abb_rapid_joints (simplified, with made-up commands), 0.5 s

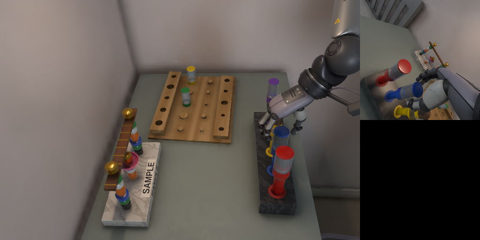R joints 140 35 55 136 -104 -56 86, 398 -13 180, 1 -5 -100, 96 28 0, 43, tips 12 11 104, 20 67 105, 5 67 105, -8 35 51. Torso joints 732. Base. Camera 475 486 687, 21 -70 -68, -98 -19 -10
MoveAbsJ [139.7,35.4,54.8,135.9,-104.1,-56.0,86.2], v10, fine, tool0;
g_MoveTo 43.3;
Set_thumb [12.4,10.9,104.1];
Set_index [19.9,66.9,105.1];
Set_middle [5.1,66.7,105.0];
Set_ring [-8.1,35.0,51.0];
Set_torso [731.9];
Set_base [0.0,0.0,0.0];

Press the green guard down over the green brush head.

MoveAbsJ [142.3,42.9,54.4,128.9,-96.1,-57.9,71.9], v150, fine, tool0;
g_MoveTo 27.8;
Set_thumb [13.0,18.7,103.5];
Set_index [19.9,63.0,105.0];
Set_middle [5.5,63.0,104.4];
Set_ring [-8.1,34.2,54.5];
Set_base [0.2,0.0,0.0];
